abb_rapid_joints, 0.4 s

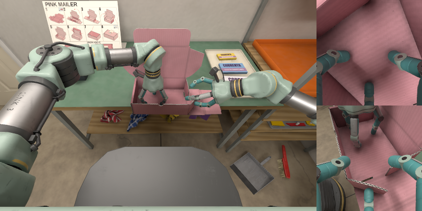R joints 55 60 -63 115 -98 48 -98, 490 -146 88, 31 76 -57, 68 -60 -42, 70, tips 0 -43 146, 37 21 147, -39 21 147. L joints 87 12 -98 81 -121 98 36, 531 20 17, 0 0 -100, 100 -4 0, 69, tips 0 42 146, 37 -22 146, -37 -21 146. Torso joints 257. Base. Head 0 52. Camera 98 -2 526, 61 0 -79, 0 -100 0
T_ROB_R: MoveAbsJ [55.2,60.2,-63.0,115.4,-98.4,48.4,-98.0], vmax, fine, tool0;
T_ROB_R: g_MoveTo 70.4;
T_ROB_R: Set_thumb [0.0,-42.6,146.1];
T_ROB_R: Set_index [37.3,21.2,146.6];
T_ROB_R: Set_middle [-38.6,21.4,146.9];
T_ROB_L: MoveAbsJ [86.8,12.4,-97.8,80.7,-121.3,97.5,36.4], vmax, fine, tool0;
T_ROB_L: g_MoveTo 69.2;
T_ROB_L: Set_thumb [0.0,42.4,146.4];
T_ROB_L: Set_index [36.9,-21.7,146.2];
T_ROB_L: Set_middle [-36.8,-21.4,146.1];
Set_torso [257.1];
Set_base [0.0,0.0,0.0];
Set_head [0.0,52.0];

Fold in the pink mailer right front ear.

T_ROB_R: MoveAbsJ [63.1,48.9,-67.2,105.3,-91.9,62.8,-118.2], vmax, fine, tool0;
T_ROB_R: g_MoveTo 69.3;
T_ROB_R: Set_thumb [0.0,-42.2,146.1];
T_ROB_R: Set_index [37.0,21.2,146.5];
T_ROB_R: Set_middle [-37.3,21.5,146.7];
T_ROB_L: MoveAbsJ [85.9,12.4,-98.0,80.9,-122.0,96.5,37.1], vmax, fine, tool0;
T_ROB_L: g_MoveTo 74.0;
T_ROB_L: Set_thumb [0.0,42.8,147.0];
T_ROB_L: Set_index [36.8,-20.1,147.3];
T_ROB_L: Set_middle [-44.8,-22.3,148.1];
Set_base [0.2,0.0,0.0];
